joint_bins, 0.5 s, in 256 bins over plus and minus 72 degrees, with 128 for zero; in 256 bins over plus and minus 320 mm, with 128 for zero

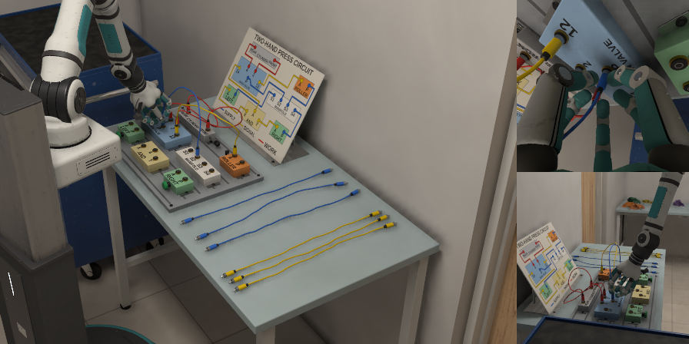R joints -34 42 116 88 -16 -129, 555 255 94, 47 -2 -88, 27 95 12, 29, tips 0 -22 146, 20 -6 146, 13 18 146, -14 19 147, -22 -7 147. Torso joints 793. Base. Camera -770 -1561 1346, 58 59 -55, 71 -70 0

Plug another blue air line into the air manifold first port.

127 127 130 125 128 132 47 128 128 128 128 128 128 128 128 128 128 128 128 128 128 128 128 128 128 128
